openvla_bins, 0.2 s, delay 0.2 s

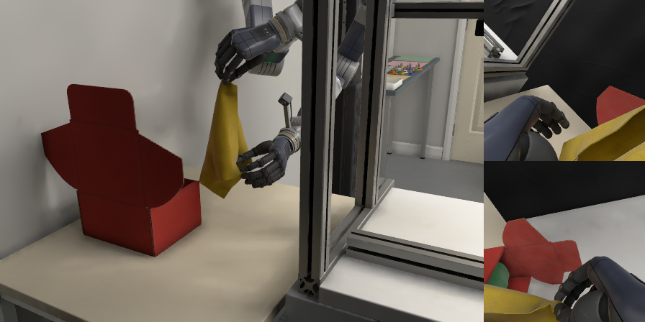R -30 -183 1075, -57 61 55, -66 7 -75, 0, tips 15 42 122, 21 56 125, 5 56 125, -13 52 122, -28 54 109. L -1 11 1120, -92 35 -18, -30 -32 90, 49, tips 15 -15 124, 21 -79 125, 4 -79 126, -13 -80 122, -27 -81 110. Base. Camera 549, -3 -94 -34

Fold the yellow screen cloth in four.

128 128 128 128 128 128 0 128 128 128 128 128 128 128 128 128 128 128 128 128 128 128 124 129 126 128 128 128 130 128 128 128 128 128 128 128 128 128 128 128 128 128 128 128 128 128 128
